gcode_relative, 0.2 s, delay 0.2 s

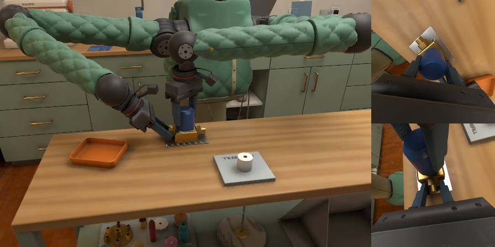R 566 -338 26, 7 70 -71, 100 -10 0, 32. L 571 -285 72, 0 0 -100, 54 -84 0, 56. Base. Camera 1342 -480 478, -85 22 -47, 25 97 -1

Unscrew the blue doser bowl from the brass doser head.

T1 G91 G1 X0.0 Y0.0 Z0.0 A0.0 B0.0 C0.0 S18.0
T2 G91 G1 X-0.1 Y-0.6 Z0.2 A-0.1 B0.0 C-5.3 S71.2
